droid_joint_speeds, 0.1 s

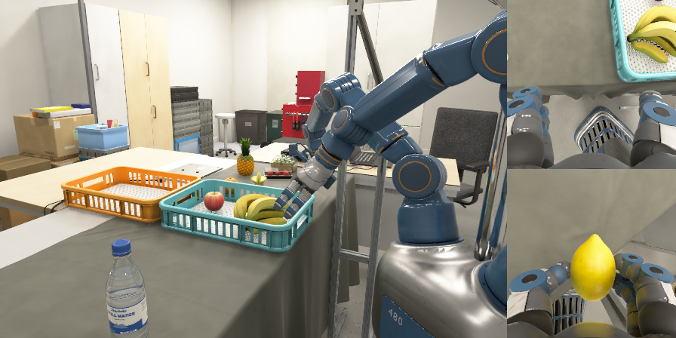R joints 55 31 -46 86 10 39 79, 7 -734 92, -26 -20 -94, -95 -10 28, 46, tips 0 -34 115, 15 34 117, -15 34 117. L joints -46 33 11 113 125 -27 -36, 356 -217 222, 40 -39 -83, -70 -72 0, 115, tips 0 72 115, 15 -71 117, -15 -71 118. Torso joints 45. Camera 717 531 516, -31 -91 -26, -95 32 0

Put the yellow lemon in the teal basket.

[-0.53, -0.37, -0.23, -0.02, -0.35, 0.35, 0.13, 0.73, 0.000, 0.000, 0.000, 0.000, 0.000, 0.000, 0.000, 0.000, 0.000, 0.00, 0.01, 0.00, -0.01, 0.00, -0.01, 0.00, 0.00, 0.000, 0.000, 0.000, 0.000, 0.000, 0.000, 0.000, 0.000, 0.000, 0.000]
